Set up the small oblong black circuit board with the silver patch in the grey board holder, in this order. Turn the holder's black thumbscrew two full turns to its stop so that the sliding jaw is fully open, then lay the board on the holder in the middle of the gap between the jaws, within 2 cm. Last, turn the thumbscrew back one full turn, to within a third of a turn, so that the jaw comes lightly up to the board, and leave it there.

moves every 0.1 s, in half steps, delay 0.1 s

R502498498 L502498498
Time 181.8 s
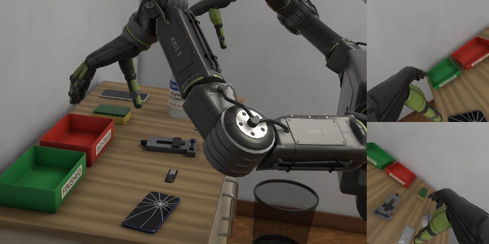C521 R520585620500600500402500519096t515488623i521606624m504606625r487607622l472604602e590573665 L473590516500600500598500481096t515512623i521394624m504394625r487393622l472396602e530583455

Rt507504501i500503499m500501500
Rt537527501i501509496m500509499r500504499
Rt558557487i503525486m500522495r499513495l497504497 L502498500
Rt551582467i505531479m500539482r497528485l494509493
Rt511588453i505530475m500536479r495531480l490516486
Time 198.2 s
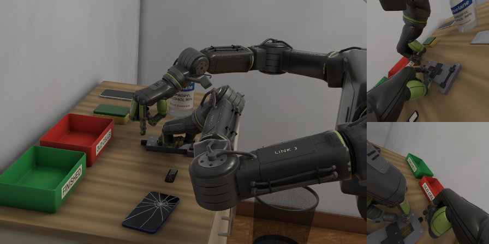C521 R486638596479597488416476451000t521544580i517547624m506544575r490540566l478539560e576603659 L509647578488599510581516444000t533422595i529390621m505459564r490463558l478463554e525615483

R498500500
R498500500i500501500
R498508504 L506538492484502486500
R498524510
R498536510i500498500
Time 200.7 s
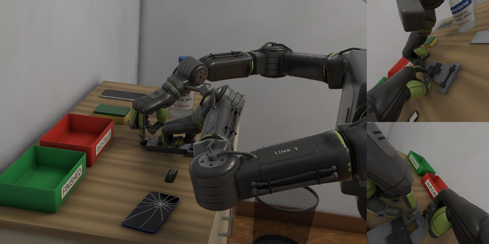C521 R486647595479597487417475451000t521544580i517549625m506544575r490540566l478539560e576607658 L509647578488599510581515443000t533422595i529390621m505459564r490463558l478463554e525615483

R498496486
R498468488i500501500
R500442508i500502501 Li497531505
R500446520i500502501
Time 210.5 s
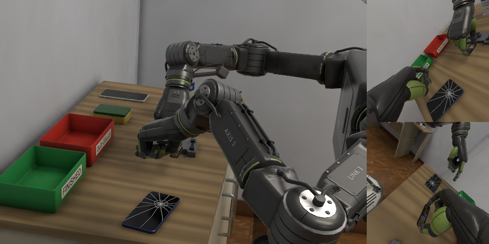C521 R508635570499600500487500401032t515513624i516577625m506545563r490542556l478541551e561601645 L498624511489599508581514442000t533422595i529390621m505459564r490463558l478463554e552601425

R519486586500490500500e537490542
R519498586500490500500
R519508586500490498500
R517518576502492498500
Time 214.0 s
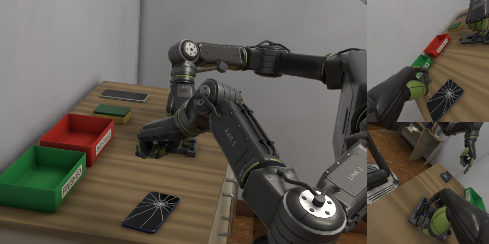C521 R514643596500600499503499400032t515513624i516576625m506545563r490543556l478542550e573606657 L498624511489599508581514442000t533422595i529390621m505459564r490463558l478463554e552601425

hold
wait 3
Rt501506500i500494499m500500501r500499501l500500501
Rt501498500i500504500m500499505r500498504l501499503
Rt501491500i500513500m500498508r500497508l501498507
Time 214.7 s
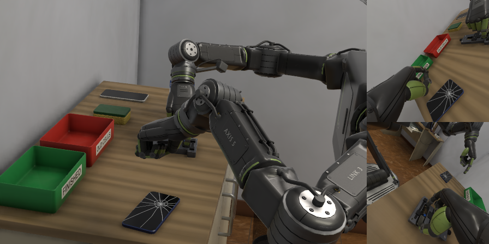C521 R514643596500600499503499400032t515513624i515576625m506544565r490542557l478541551e573606657 L498624511489599508581514442000t533422595i529390621m505459564r490463558l478463554e552601425

Rt500488500i499516500m500500506r500499506l501498505
Ri500512500m500500506l500499503
Ri500505500m500500504r500500502l500500502
Rr500500502
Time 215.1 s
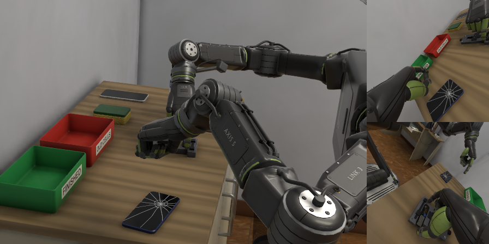C521 R514643596500600500503499400051t515502624i515591626m506543573r490541563l478539557e573606657 L498624511489599508581514442000t533422595i529390621m505459564r490463558l478463554e552601425

Rr500500502
R502494500r500500502l500500502
R502486500
R502472500
R502460500
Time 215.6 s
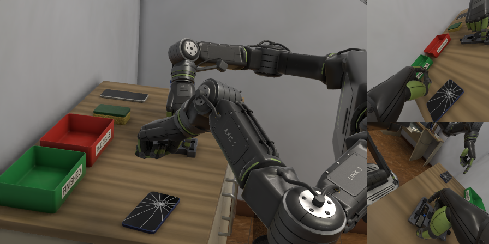C521 R514640596500600499503499400051t515501624i515592626m506543574r490541566l478539560e573604657 L498624511489599508581514442000t533422595i529390621m505459564r490463558l478463554e552601425

R502460500
R502466500
R502478502
R502490502
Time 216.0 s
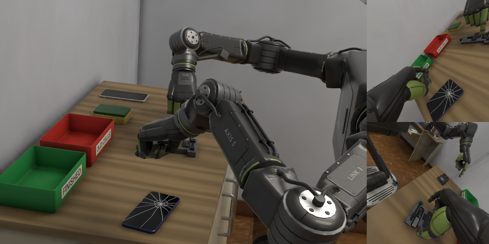C521 R514633596500600499503499400051t515501624i515592626m506543574r490541566l478540560e572602657 L498624511489599508581514442000t533422595i529390621m505459564r490463558l478463554e552601425

R502496500
hold
hold
Rt507504501i500504499m500500502
Rt535524499i502514497m499501517r500497507l500500501
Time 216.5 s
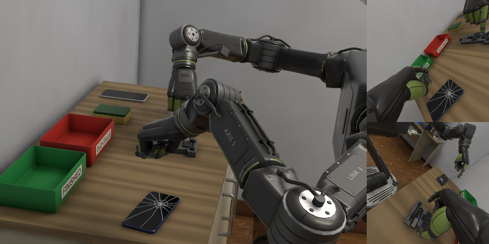C521 R514633596500600499503499400050t519503625i515594625m506543575r490541566l478540560e572602657 L498624511489599508581514442000t533422595i529390621m505459564r490463558l478463554e552601425

Rt555550485i506534486m497533547r498509535l500499515
Rt549571466i508541478m497586542r494553553l492524541
Rt513578453i509532480m499605509r493597529l481568535
Rt489558462i506517487m501579481r494594496l481582508
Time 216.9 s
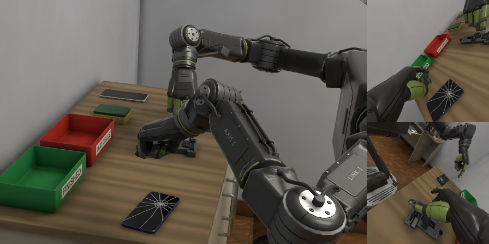C521 R514633596500600499503499400040t576571596i523634606m503619624r484587621l472562601e572602657 L498624511489599508581514442000t533422595i529390621m505459564r490463558l478463554e552601425

Ri504508492m501524487r499548485l488552492
Rt492508495i500500499m500502498r500512492l499515492
Rt496494506i493477518m499477513r501490507l500501500
Rt493479512i490443529m500428511r502449515l502482509
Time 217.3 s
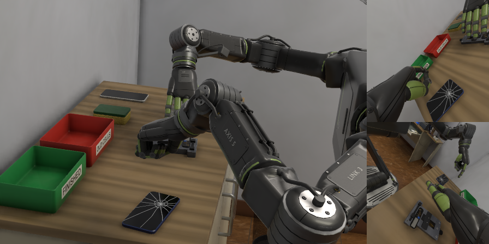C521 R514633596500600499503499400024t560600577i524636605m504642612r483635606l460614593e572602657 L498624511489599508581514442000t533422595i529390621m505459564r490463558l478463554e552601425

Rt483465512i492418522m502403477r506411491l511441504
Rt471456502i497435508m502425457r506418461l517426475
Rt470461495i501459497m502467456r501454449l513446460
Rt480477494r500488469l508482465
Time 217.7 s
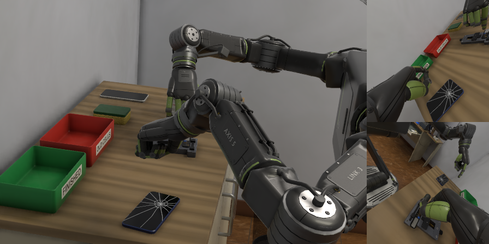C521 R514633596500600499503499400000t528551584i517553626m506544579r489540574l476538570e572602657 L498624511489599508581514442000t533422595i529390621m505459564r490463558l478463554e552601425

Rt491490498i501492498m501499494l503498487
Rt496497497m501500497r501500495l501500495
R498498500500504502500t498498498i500498500m500500498l500500496
R490498500498512502500
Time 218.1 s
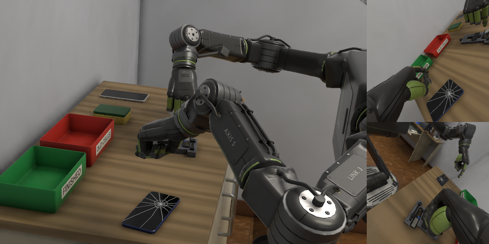C521 R514633596500600499501499400000t522545581i517548625m506544575r490540567l478538561e572602657 L498624511489599508581514442000t533422595i529390621m505459564r490463558l478463554e552601425

R480496500496522502500t499499499 L504498514
R470496500492534504500 L508498536
R464500500490542506500 L513500570498500498500
R464502500490544506500e514500510 L519502602
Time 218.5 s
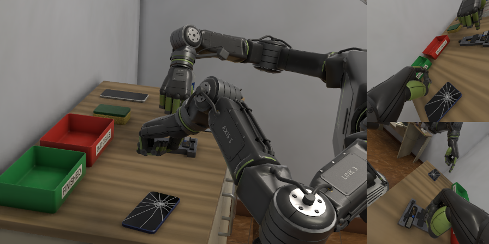C521 R507633596497600495478494403000t521544580i517547624m506543574r490540566l477539559e574603658 L500624519490599508581513442000t533422595i529390621m505459564r490463558l478463554e546603431

R464502500492544506500 L520504620498498498500
R464502500492544506500 L522508626498498496500
R466506498490542506500 L522512624e438502617
R466506498490542506500 L522516622498500498500
